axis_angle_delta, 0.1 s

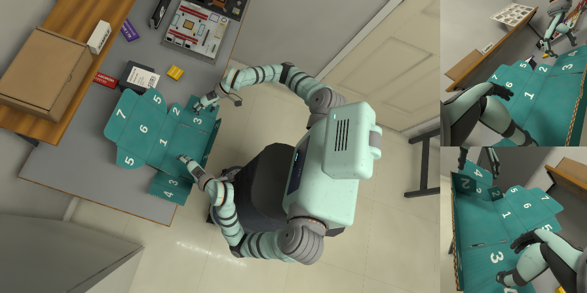R 466 -173 883, -3 16 -99, 83 55 7, 48, tips 13 9 104, 18 70 105, 3 69 105. L 450 86 932, 30 -16 -94, -84 43 -34, 81, tips 12 10 103, 18 -89 104, 3 -90 105. Base. Camera 451 331 1961, -8 -33 -94, -94 -29 19

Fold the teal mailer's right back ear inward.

right position: 2.2 -2.5 2.3; rotation: 0.18 0.00 0.98 8.9; gripper: 4.8; thumb: 0.0 -0.1 0.0; index: 0.0 0.0 0.0; middle: 0.0 0.0 0.0
left position: 0.7 -1.2 -0.9; rotation: 0.00 0.57 0.82 9.1; thumb: 0.0 0.0 0.0; index: 0.0 0.0 0.0; middle: 0.0 0.0 0.0
base: 0.0 0.0 0.0
